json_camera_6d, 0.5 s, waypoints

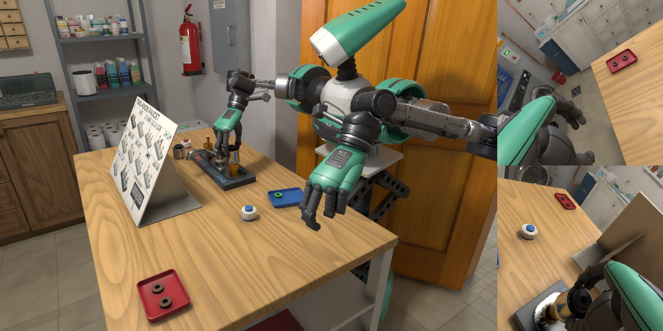R -57 -48 1051, 5 91 42, -60 36 -72, 42, tips 15 18 124, 24 76 125, 7 75 125, -10 42 56, -22 42 51. L 139 95 600, 3 90 43, 75 -30 59, 40, tips 14 -19 124, 24 -74 125, 7 -74 125, -10 -40 66, -21 -39 59. Base. Camera 519, -3 -90 -43
{"right": {"position": [-0.057, -0.048, 1.051], "rotation": [0.800, 0.218, -0.559, -0.598, 0.361, -0.715], "gripper": 0.042, "thumb": [0.015, 0.018, 0.124], "index": [0.024, 0.076, 0.125], "middle": [0.007, 0.075, 0.125], "ring": [-0.010, 0.042, 0.056], "little": [-0.022, 0.042, 0.051]}, "left": {"position": [0.139, 0.095, 0.600], "rotation": [-0.665, -0.305, 0.682, 0.746, -0.304, 0.592], "gripper": 0.040, "thumb": [0.014, -0.019, 0.124], "index": [0.024, -0.074, 0.125], "middle": [0.007, -0.074, 0.125], "ring": [-0.010, -0.040, 0.066], "little": [-0.021, -0.039, 0.059]}, "base": [0.000, 0.000, 0.000]}

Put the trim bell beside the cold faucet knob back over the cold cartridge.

{"right": {"position": [-0.056, -0.043, 1.053], "rotation": [0.800, 0.218, -0.559, -0.598, 0.359, -0.717], "gripper": 0.027, "thumb": [0.016, 0.031, 0.122], "index": [0.023, 0.068, 0.124], "middle": [0.006, 0.069, 0.124], "ring": [-0.011, 0.043, 0.056], "little": [-0.021, 0.042, 0.051]}, "left": {"position": [0.139, 0.095, 0.600], "rotation": [-0.664, -0.303, 0.684, 0.748, -0.304, 0.591], "gripper": 0.040, "thumb": [0.015, -0.019, 0.124], "index": [0.024, -0.075, 0.125], "middle": [0.007, -0.074, 0.125], "ring": [-0.010, -0.041, 0.065], "little": [-0.022, -0.040, 0.059]}, "base": [0.000, 0.000, 0.000]}
